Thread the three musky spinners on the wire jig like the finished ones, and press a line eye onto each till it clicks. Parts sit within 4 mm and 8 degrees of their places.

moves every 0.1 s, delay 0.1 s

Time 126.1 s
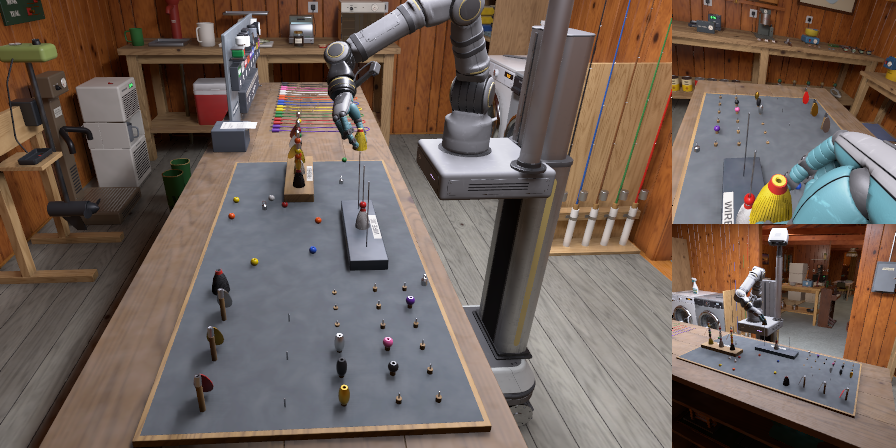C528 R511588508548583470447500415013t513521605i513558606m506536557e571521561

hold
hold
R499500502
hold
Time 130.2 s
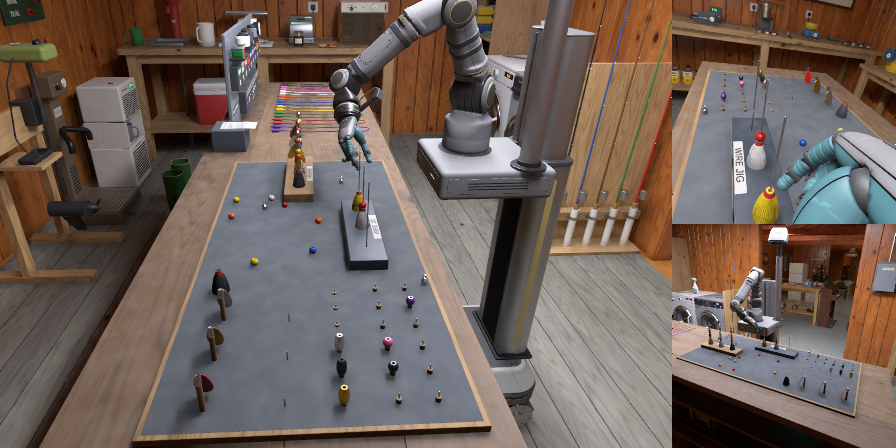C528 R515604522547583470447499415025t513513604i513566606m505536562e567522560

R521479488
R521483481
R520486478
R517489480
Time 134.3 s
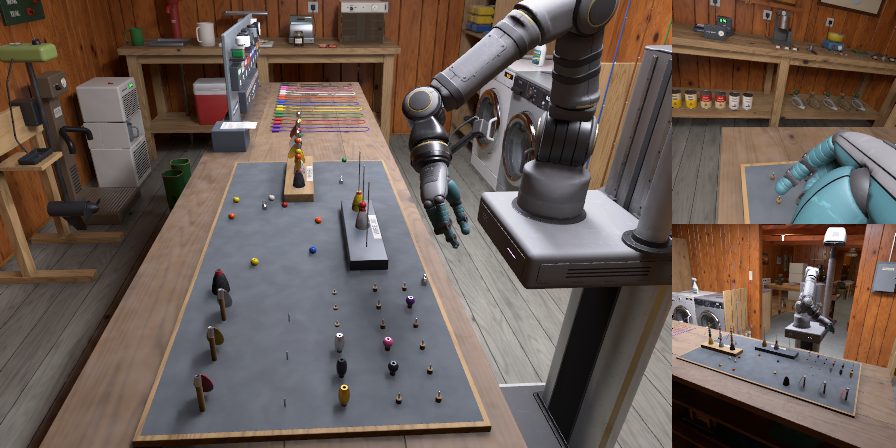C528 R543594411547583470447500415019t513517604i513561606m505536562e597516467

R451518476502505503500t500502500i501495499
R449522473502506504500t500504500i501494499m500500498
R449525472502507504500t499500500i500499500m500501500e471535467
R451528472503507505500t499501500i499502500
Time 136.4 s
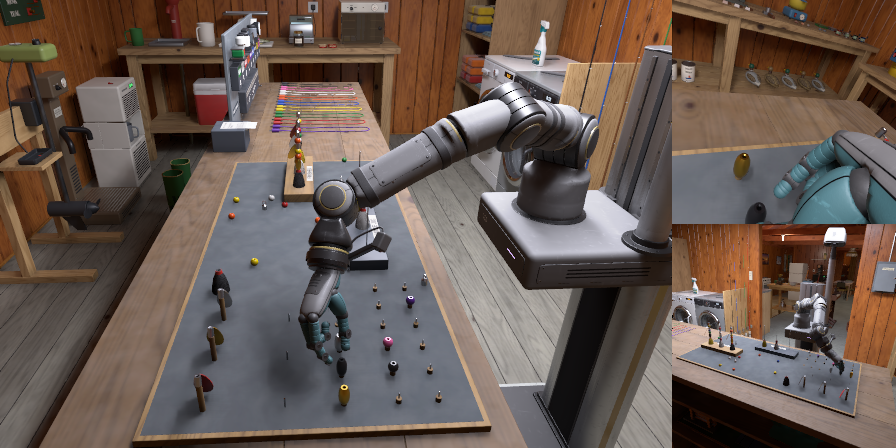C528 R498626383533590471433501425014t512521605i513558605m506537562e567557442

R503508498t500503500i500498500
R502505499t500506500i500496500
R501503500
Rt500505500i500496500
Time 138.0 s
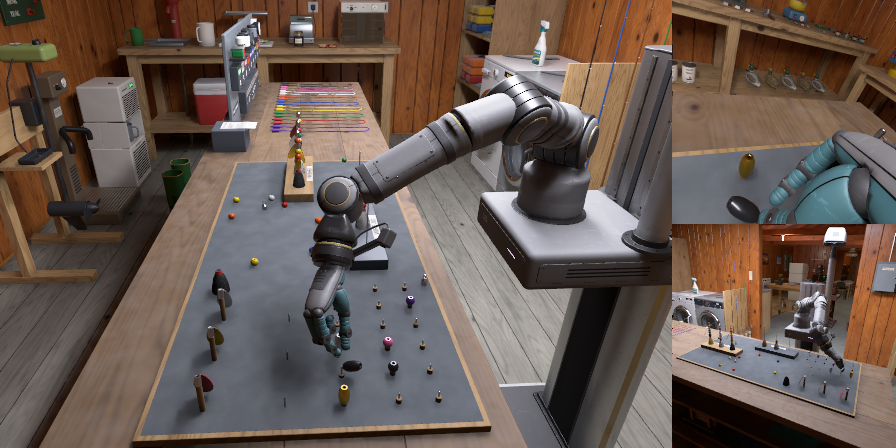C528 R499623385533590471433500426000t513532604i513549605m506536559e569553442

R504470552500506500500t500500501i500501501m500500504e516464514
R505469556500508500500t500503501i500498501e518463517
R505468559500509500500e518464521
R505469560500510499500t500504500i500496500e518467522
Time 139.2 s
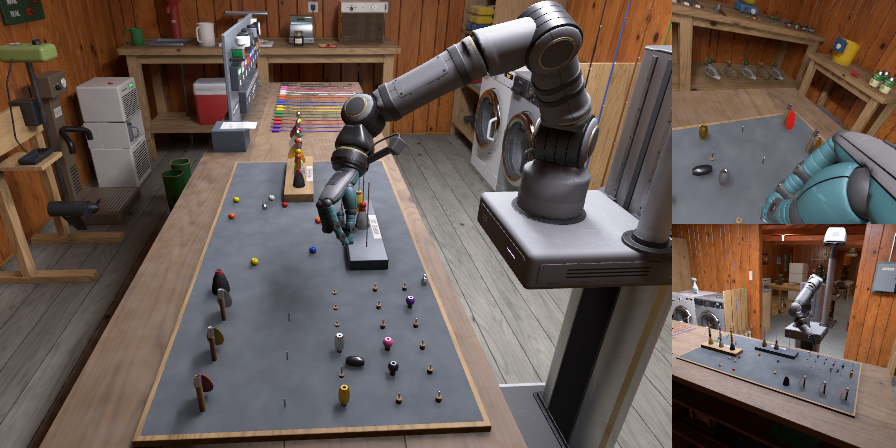C528 R502602423526590465419500441000t513537605i514546606m506536560e581528455

R502503488502494506500t500485500i499512500
R503505486504492508500i499511500
R504507485505489511500
R504508484506487513500
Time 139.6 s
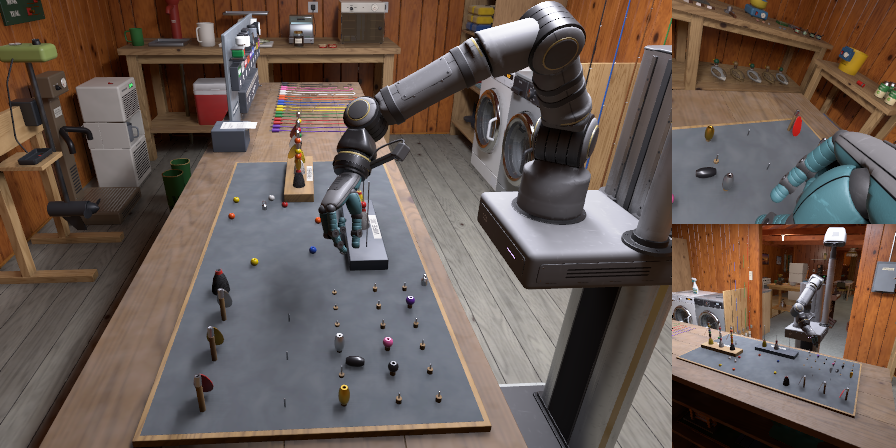C528 R503603420523592468422498437006t513526605i513553606m506536561e581528454

R505509483506486514500
R505509483506486514500
R505509484506486514500
R505509484506486514500
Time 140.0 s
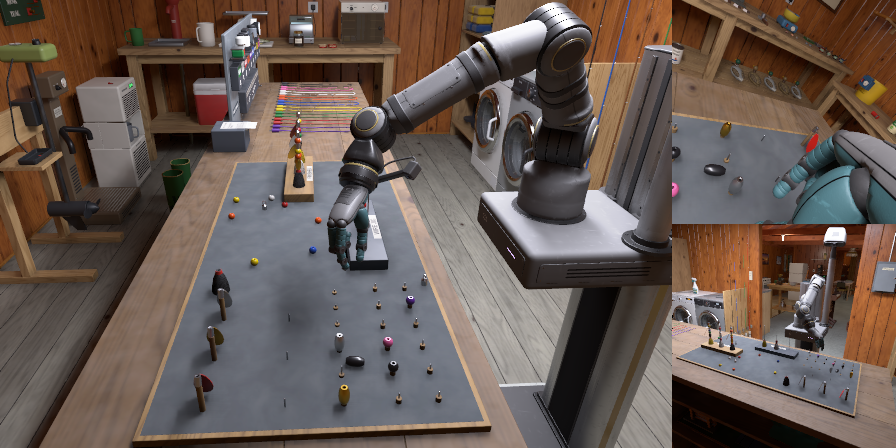C528 R504606413511597479436491423013t513521605i513557606m506536562e583529453

R505509485507486514500
R505509485507486514500
R505509485506486514500e506503492
R505509485506486514500
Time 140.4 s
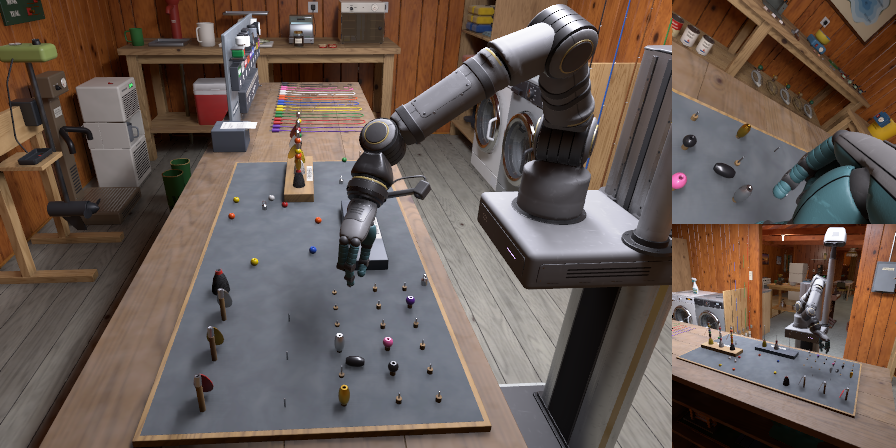C528 R506610408496599488453488413013t513521605i513557606m506536562e584529451

R505510485506486514500
R505510485506486514500
R505511485506486514500
R505511485506486514500
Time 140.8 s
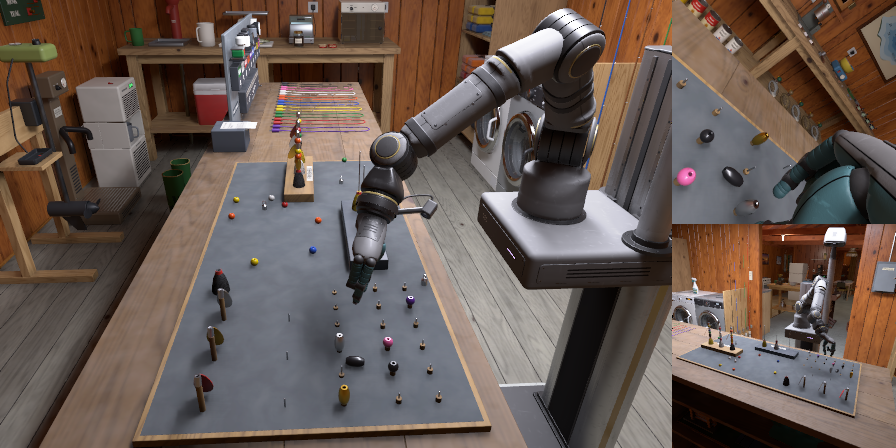C528 R507613402482598493469488406013t513521605i513557606m506536562e586531448

R505512484507486515500
R505512484507486514500
R505513483506487513500
R504513484505488512500
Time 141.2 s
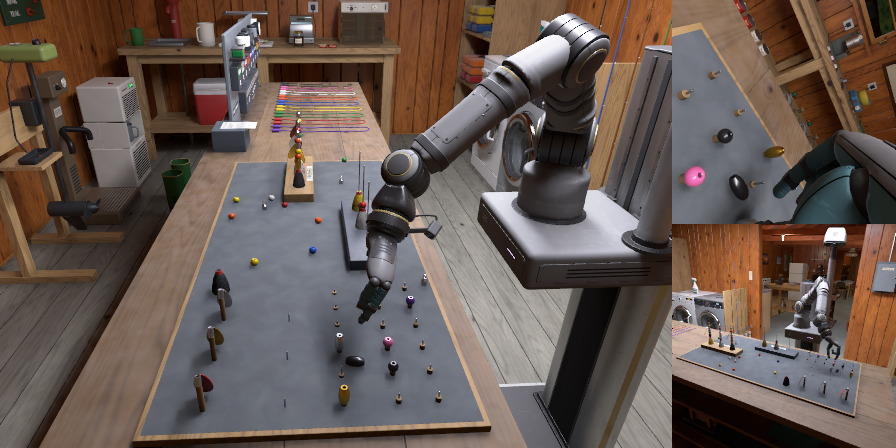C528 R508618396463593497491494401013t513521605i513557606m506536562e587532445

R504513484504490511500
R504513486503492508500
R502512488502496505500
R501510492
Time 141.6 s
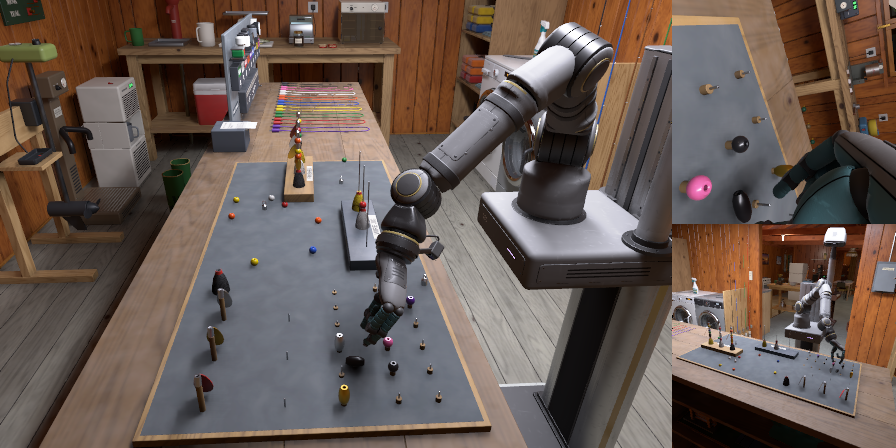C528 R509623390451587497505499400013t513521605i513557606m506536562e587535442

R500505496
hold
hold
R496505500
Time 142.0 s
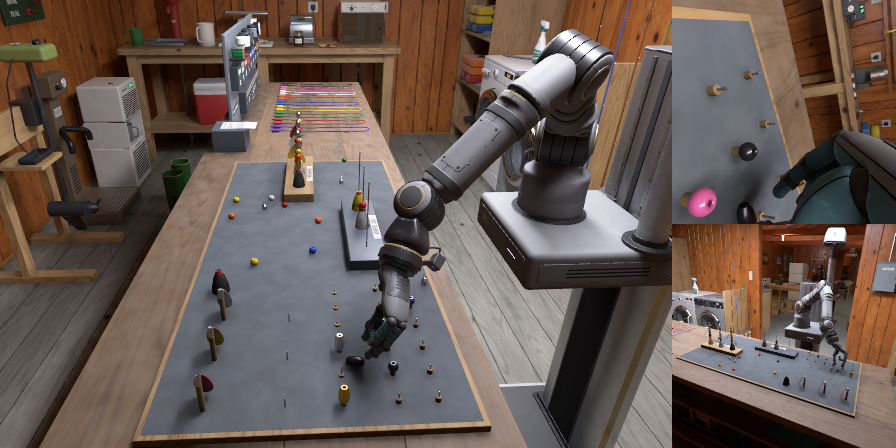C528 R510626387450586497506500400013t513521605i513557606m506536562e587537440

R492511500
R491514500e493514492
R491514501
R494511500
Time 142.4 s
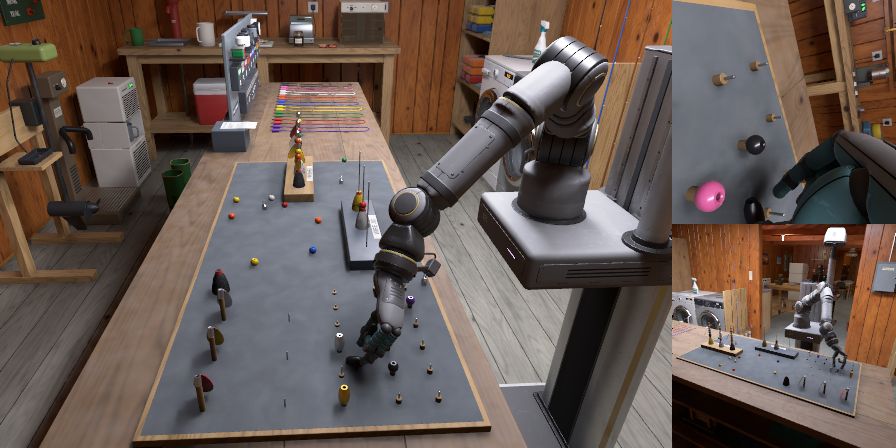C528 R508629387450587497506500400013t513521605i513557606m506536562e585540439

R494508501t500504500i500496500
R496505501t500506500i500494500
R497503501t500506500i500494500
Rt500505500i501493500
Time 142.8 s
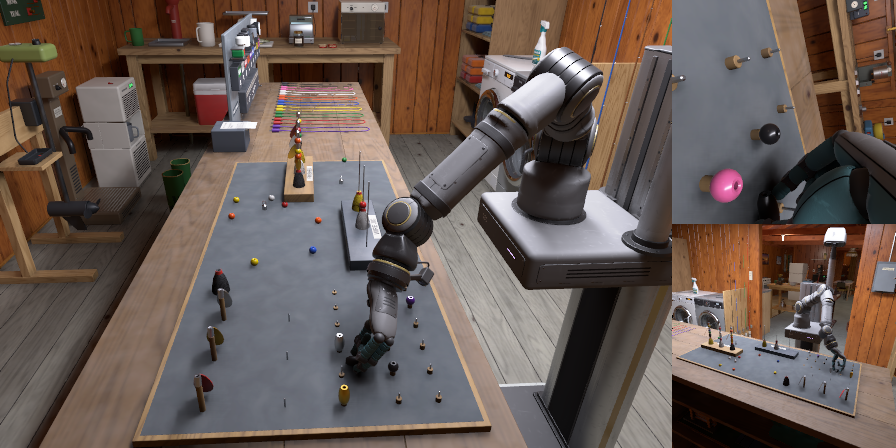C528 R506632387450587497506500400011t513522605i513556606m506536562e583543437

Rt500505500i501493500
Rt500501499i500497499
Rt500503499i500495498m500500499
Rm500500498
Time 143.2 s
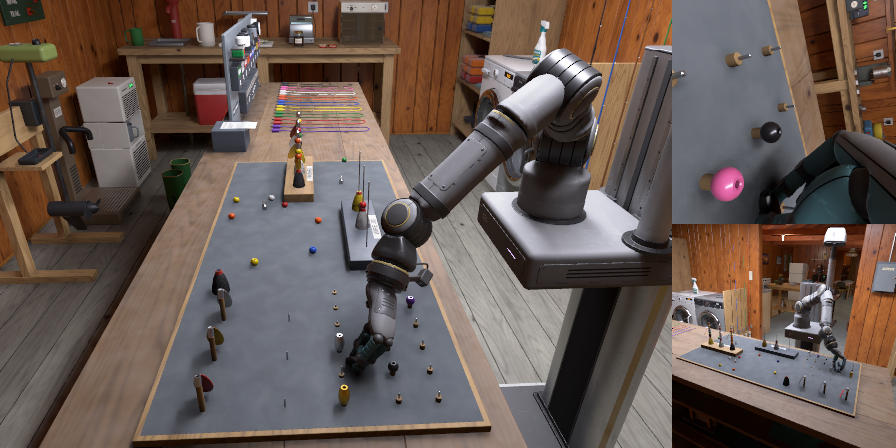C528 R505633387450586497506500400004t513527605i513551607m506536562e583543437

R500499501t500506499i501494499
R500494501m500500498
R500489502
R499482504
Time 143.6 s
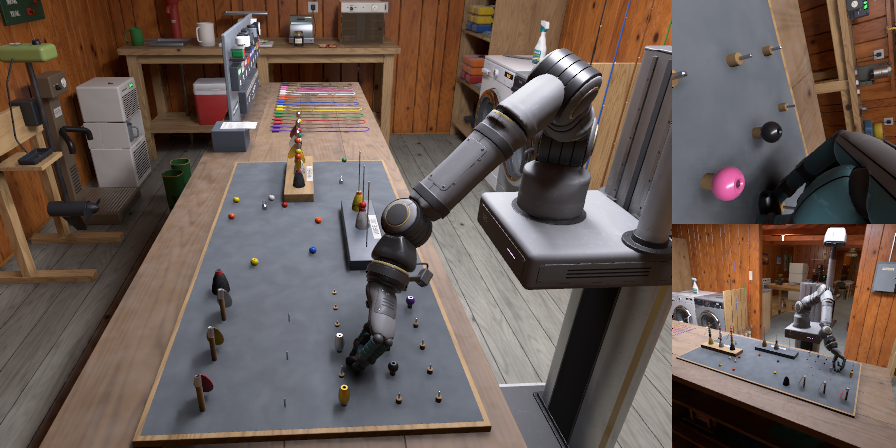C528 R505632387450586497506500400004t512527605i513550606m506537560e583543437

R499476509
R500472519498501499500
R500471529496503497500
R500471538493507494500
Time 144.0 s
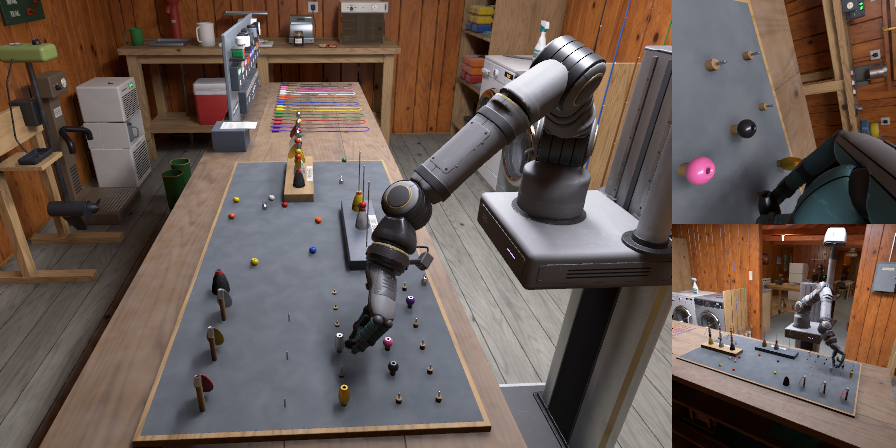C528 R505625390450587497506499400004t512527605i513550606m506537559e585538441

R499471543489510492500
R500472544487512491500
R500473543486513491500e505479525
R500475541486513490500
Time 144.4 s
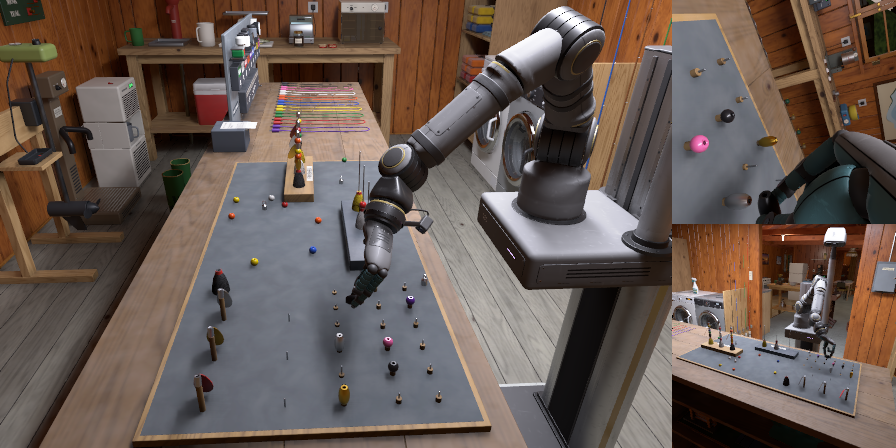C528 R506614404457590491494487401004t512527605i513550606m506537559e586529450

R500476539486513490500
R499477539486513490500
R499478538486513491500
R499479537486513491500
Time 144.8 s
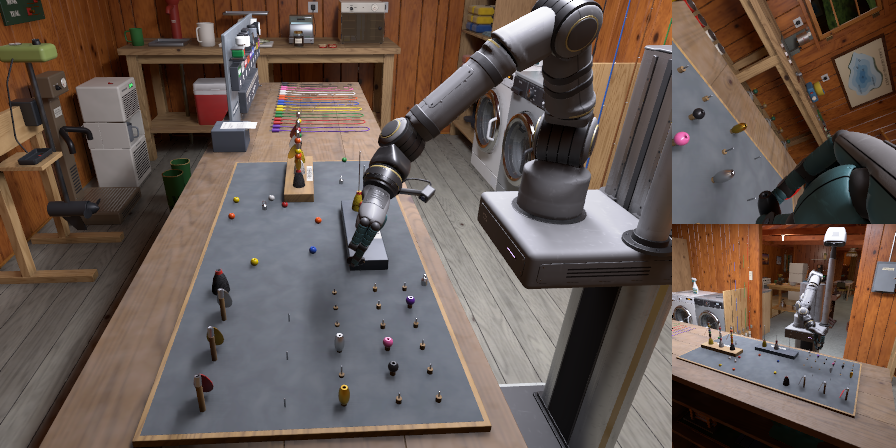C528 R506605418465592481476472407004t512527605i513550606m506537559e588522459

R500481536485513490500t502505499m500500499
R499481535485513490500
R499482535486513490500
R499482534486513490500
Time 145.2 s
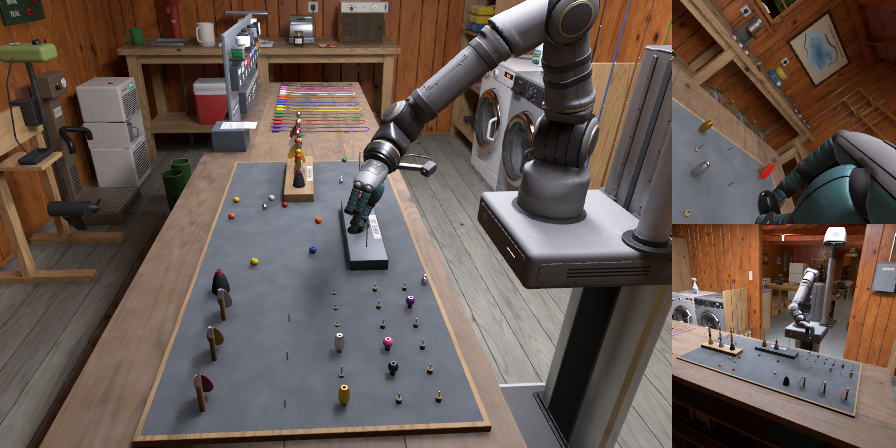C528 R506598431472591469457459419004t513527605i513550606m506537559e590518467

R500484533486513490500
R499485533486513491500
R499486533486513491500
R499486533486513491500
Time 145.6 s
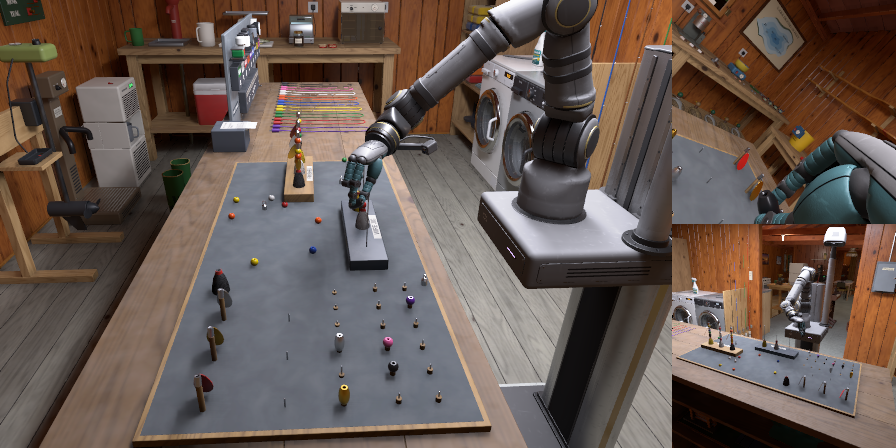C528 R506592442477587457440453436004t514527605i513550606m506537558e592516474

R500488533486513490500
R500489532485513490500
R500490533485513490500
R500491533486513491500
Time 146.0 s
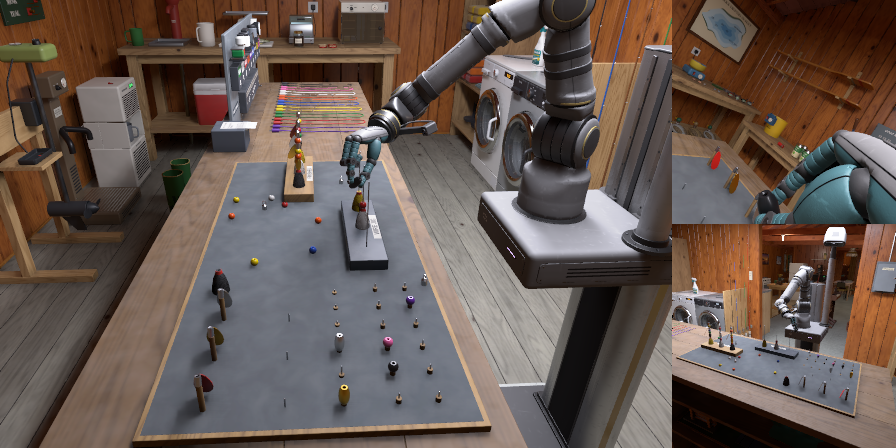C528 R507587454479581446425451456004t514527605i513550606m506537558e594515478

R501493534486513491500
R502495535486513491500
R502496536486513490500
R502497537486513490500
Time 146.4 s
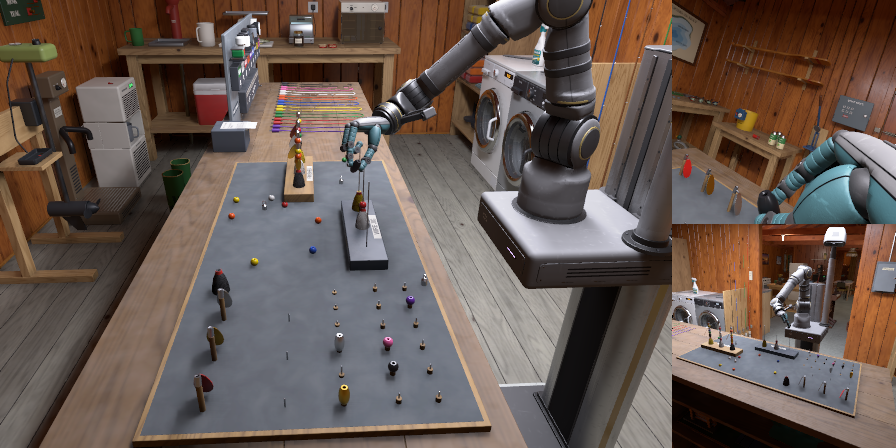C528 R507584466478573435414454479004t514527605i513550606m506537558e595515481

R503498538486513490500
R503499539486513491500e493503500
R504500541486513491500
R504500543486513491500
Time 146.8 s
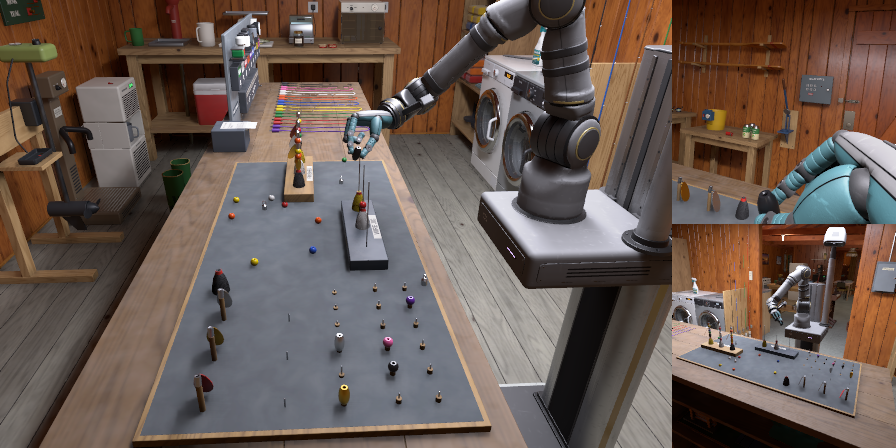C528 R508583479475563426407464501004t514527605i513550606m506537558e594515483

R505501545486513490500
R505502547487512491500
R505504546489510493500t500505498
R504506543493506496500
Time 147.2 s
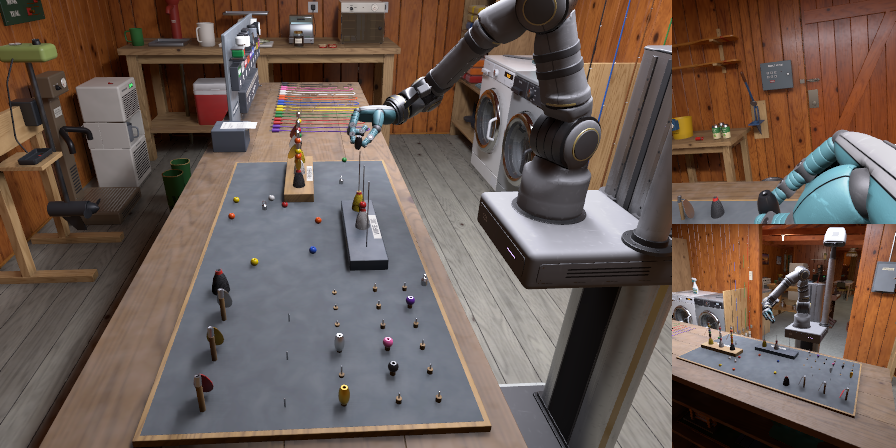C528 R510583495469553421405477522004t514527605i513550606m506537558e589517483

R504508536497503498500
R502509524
R501509512
R500506504
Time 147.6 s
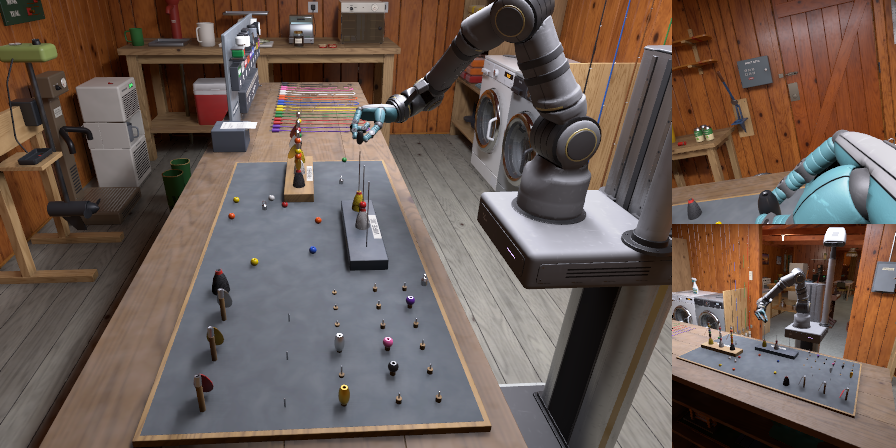C528 R511585509466549419406482528004t513527604i513550606m506537558e580521486

hold
hold
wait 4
R499500499
hold
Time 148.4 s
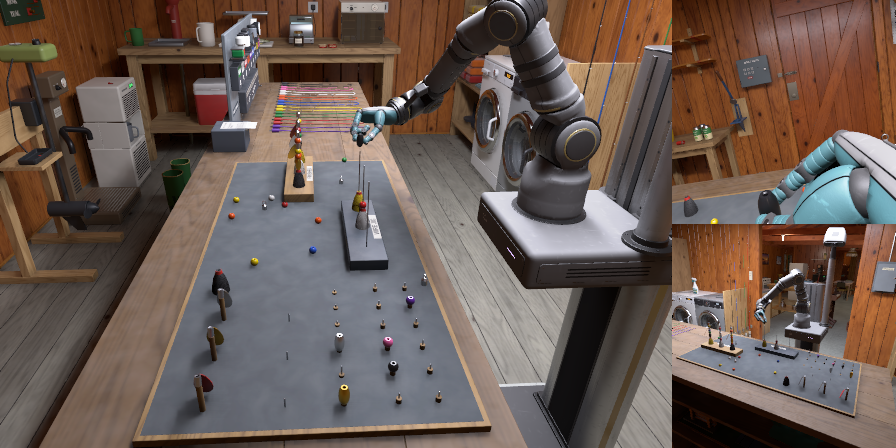C528 R512587510466549420406482528004t513527604i513550606m506537558e578522487

hold
hold
R500504501498500497500
R501508502496500495500
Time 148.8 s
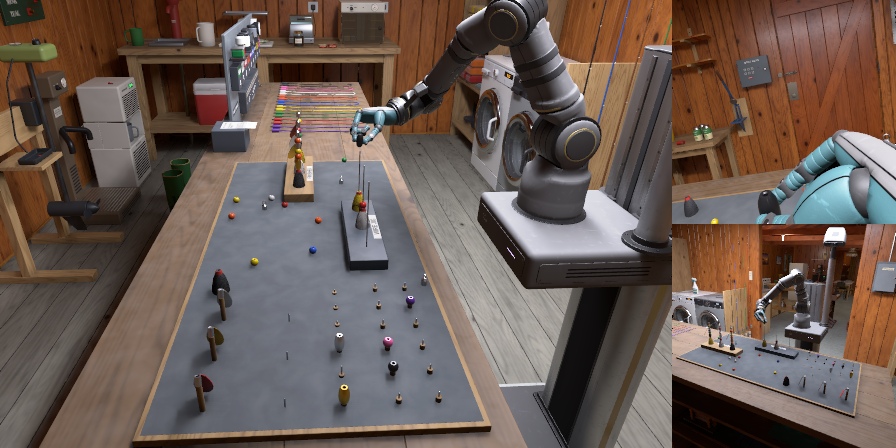C528 R511587509466549420406482528004t513527604i513550606m506537558e578522487

R500509502497500495500
R500507501
R500506501e493504498
R500505501
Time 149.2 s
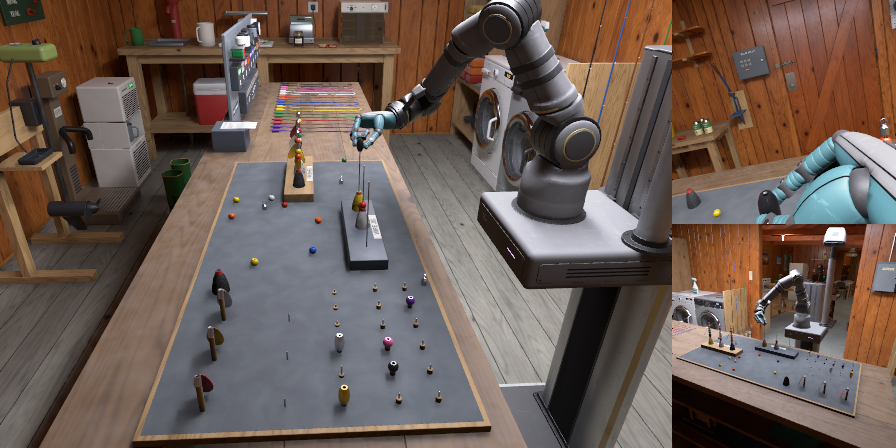C528 R512590510469548418405488529004t513527604i513550606m506537558e576523487

hold
hold
R500500500
hold
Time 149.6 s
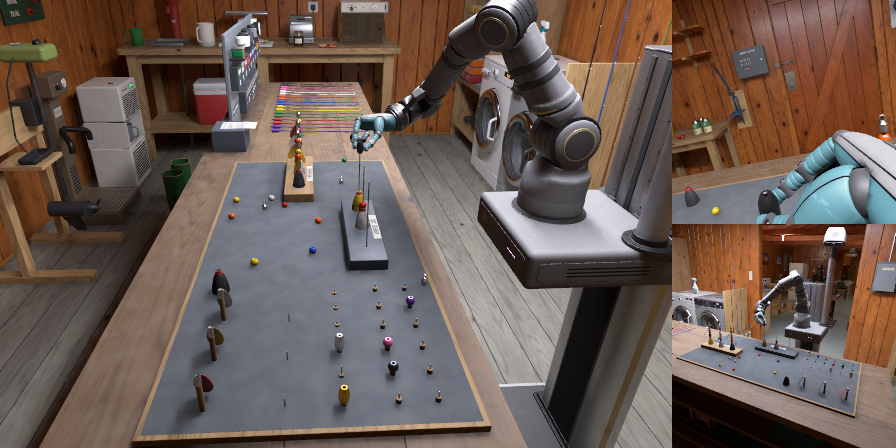C528 R512591510469548418405488529004t513527604i513550606m506537558e574524487

hold
R500505500
R500511500
R499519500
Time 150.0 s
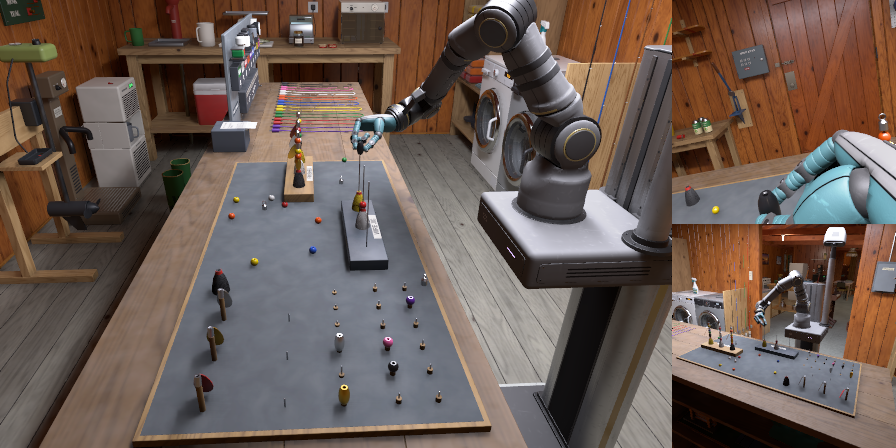C528 R512592510469548418405488529004t513527604i513550606m506537558e574525487

R499526500
R499532500
R500535501
R500534501
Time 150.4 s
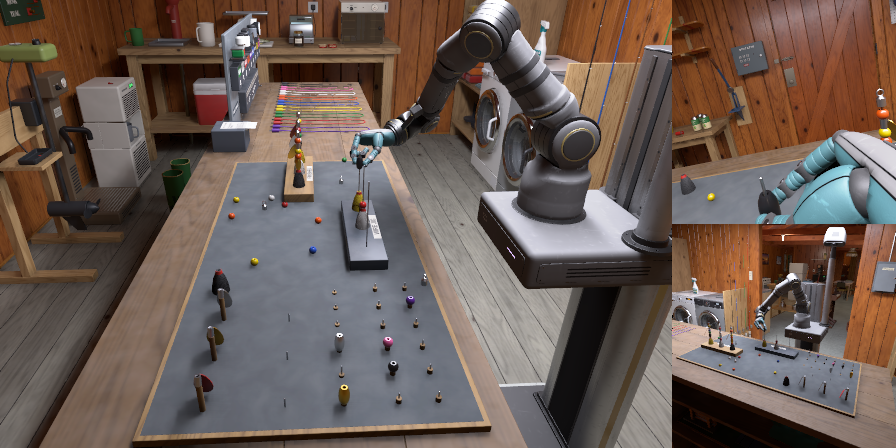C528 R512602509469548418405488529004t513527604i513550606m506537558e568529489

R500530500t500504500i500496499
R500522500t500501500i500499500e486517503
R500516500t500499500i500501500
R500509500i500501500
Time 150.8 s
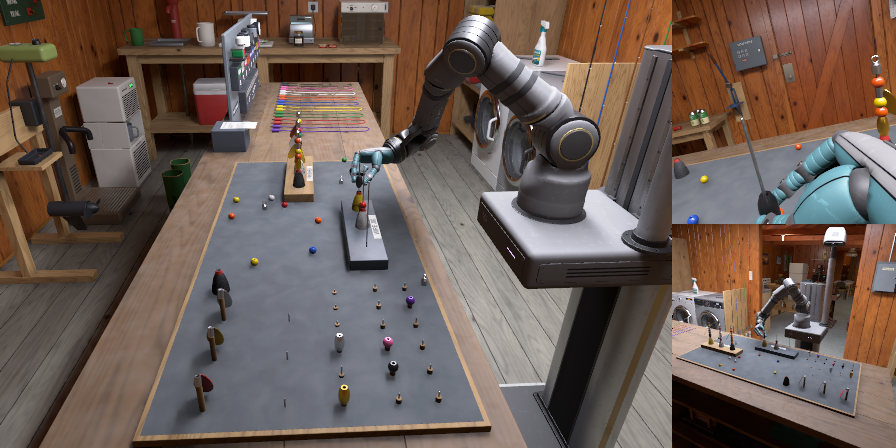C528 R512611510469548418405488529004t513526605i513550606m506537558e562537491

R500505500t500498500i500502500
Rt501497500i500503500
R500501500t500494500i499507500m500500501
Rt500495500i500507499m500500502
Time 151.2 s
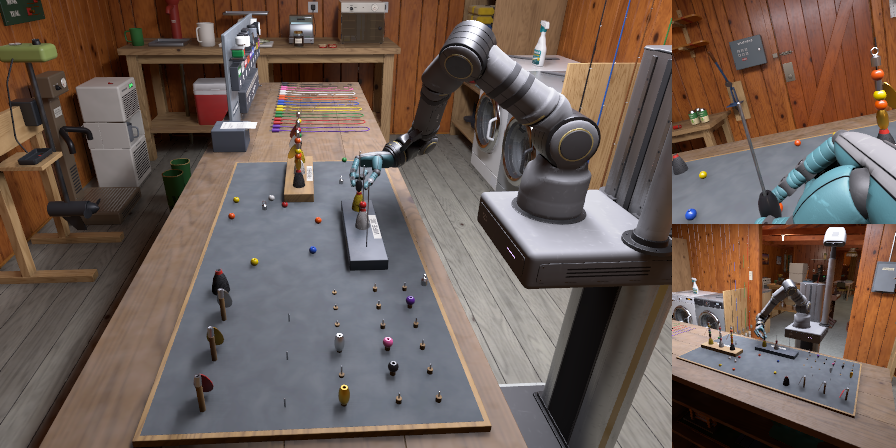C528 R512614510469548418405488529008t513524605i513553606m506537558e560539491

Rt500498500i500505499
Ri500502499m499500502
R500499501m499500502
R501494504
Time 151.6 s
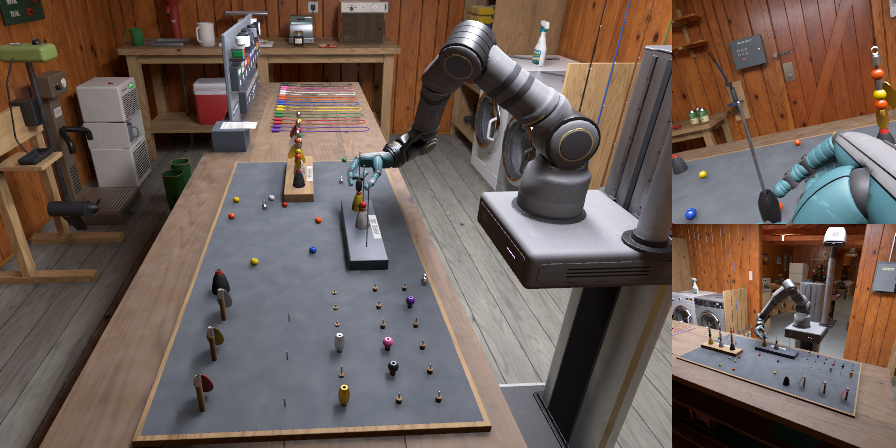C528 R512614510469548418405488529014t513520605i513558605m505537561e560539491

R504488508i500499500
R509484510m500500501
R515482509500499500500
R522481503503496500500
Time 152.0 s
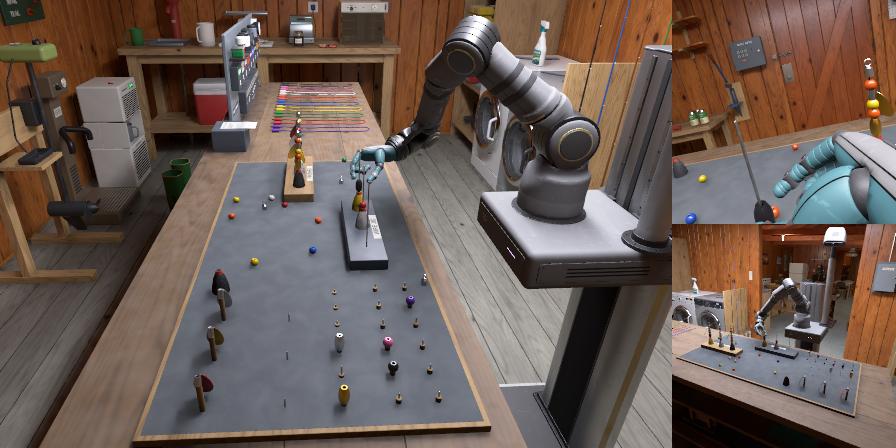C528 R514610512469548418405488529014t513521605i513558605m505536562e561537492

R527480495506492501500
R526479484508489501500
R522478475510486501500
R516476462511485501500e534472475
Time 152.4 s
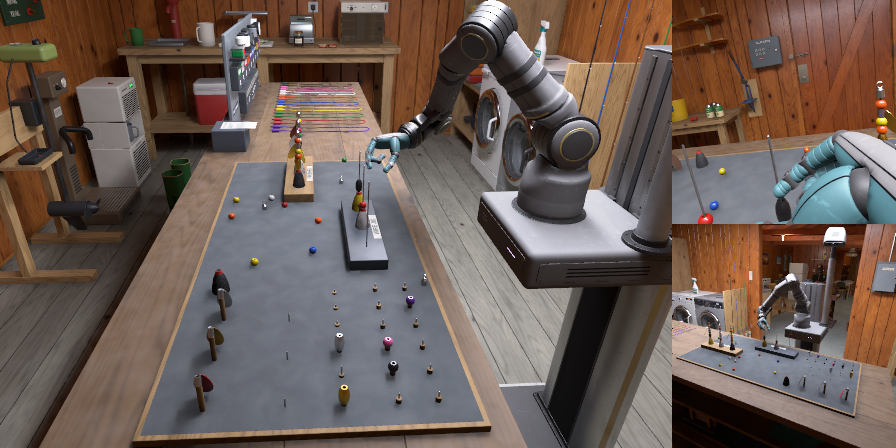C528 R523603509476554419403485519014t513521605i513558605m505536562e567530490

R512476452512483502500e546469474
R507477444512483502500e559468480
R503479440513482502500
R500482438513483501500
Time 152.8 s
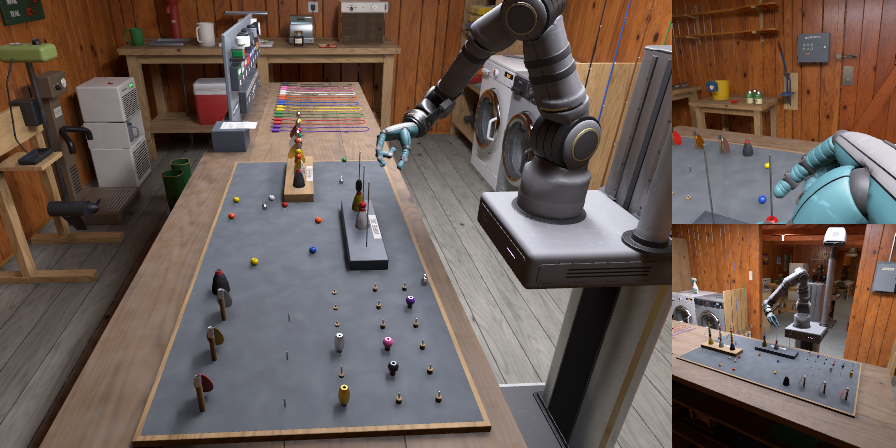C528 R528595492491566426402482496014t513521605i513558605m505536562e583519482

R498487436512483501500
R495491436512484501500
R493495435512484502500
R490500435511485502500
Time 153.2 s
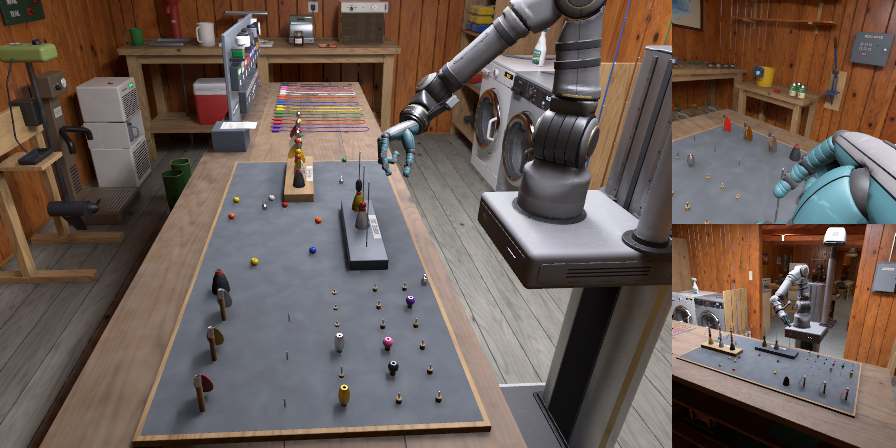C528 R527591469505577437405484472014t513521605i513558605m505536562e607513492

R488505435511486502500
R485510436510486501500
R482513437510487502500
R480517439509487502500
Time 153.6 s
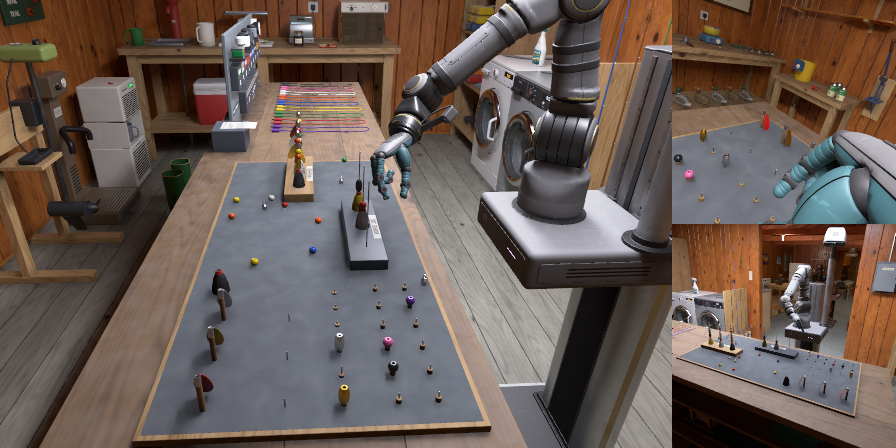C528 R523593446514585450413487453014t513521605i513558605m505536562e603513485

R479521441509487502500
R478525443509488501500e471525443
R476528445509488501500e471531446
R473529447508488501500e470536451
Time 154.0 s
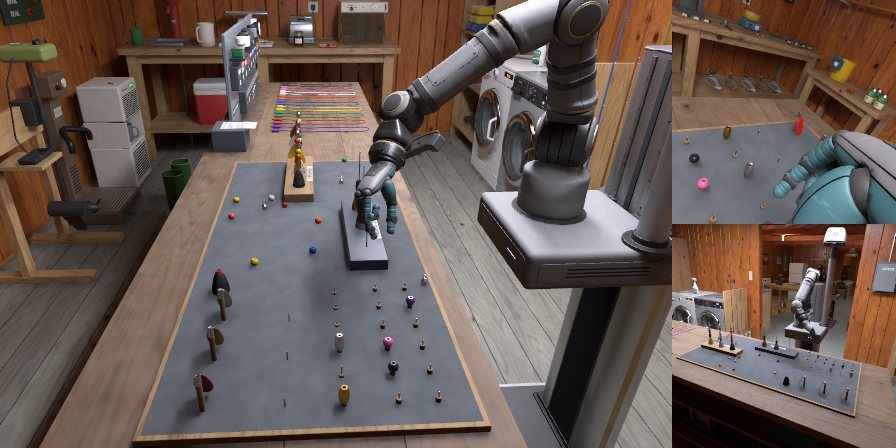C528 R517600427519591462421492440014t513521605i513558605m505536562e592519465

R470531451508489502500e469540458
R469531455507490501500
R469530459506492501500
R473527466
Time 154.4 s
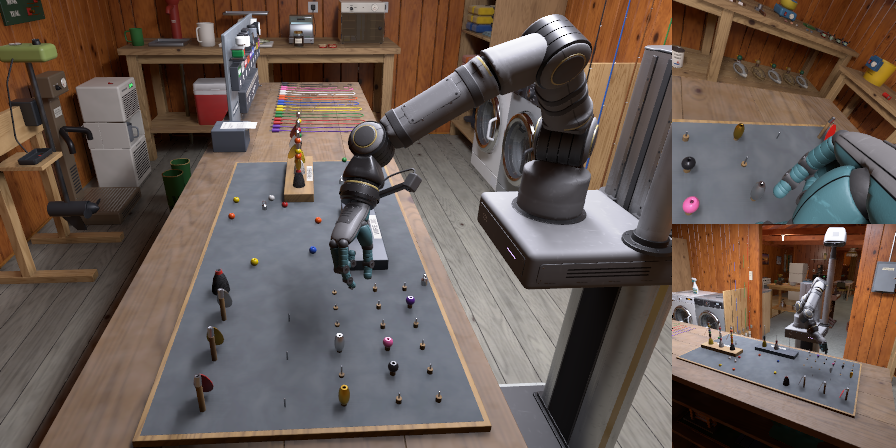C528 R505612407523594477431499427014t513521605i513558605m505536562e581533448

R477523474
R484518482
R489513490
R494507496
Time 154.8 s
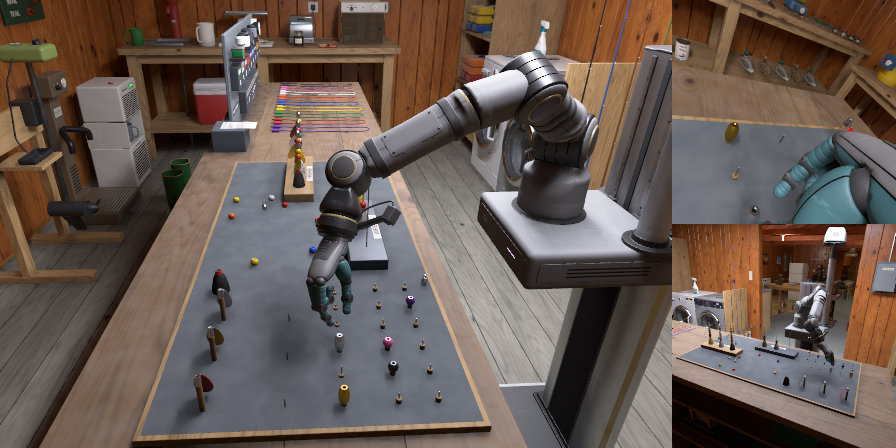C528 R498620397524595480433500425014t513521605i513558605m505536562e573545443

R497503500
hold
hold
hold
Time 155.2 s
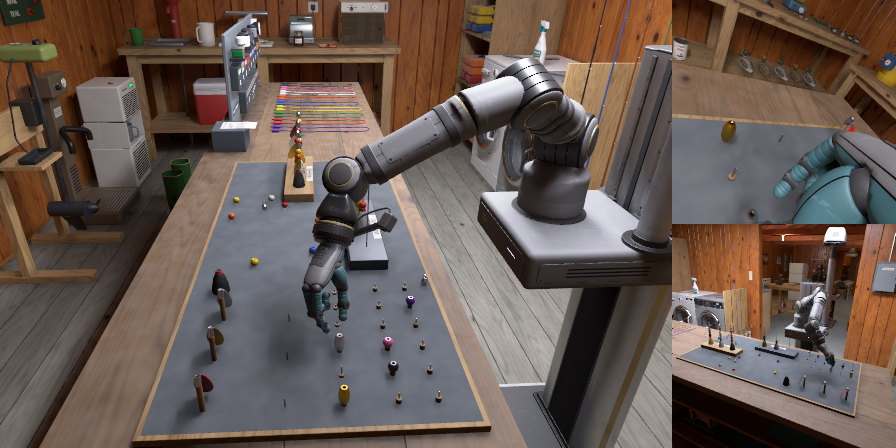C528 R497622396523595479433500426014t513521605i513558605m505536562e572548443

R500499501
hold
hold
R500498502
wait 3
R501506500
